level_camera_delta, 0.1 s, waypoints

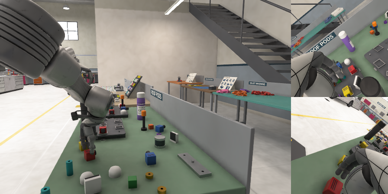R -226 304 691, 0 100 0, -56 0 83, 44, tips 14 21 134, 25 81 135, 6 81 135, -11 43 71. L -426 90 1298, -1 100 0, -98 -1 -21, 45, tips 14 -20 134, 25 -81 136, 7 -81 135, -11 -44 71. Base. Camera 349, 0 15 99, 100 1 0

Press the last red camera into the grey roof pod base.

R500514500500500500491t501503500i500495500m500493500r500500501 L500500499500500500501t500500500i501500500m500500500r500500499 B500501500
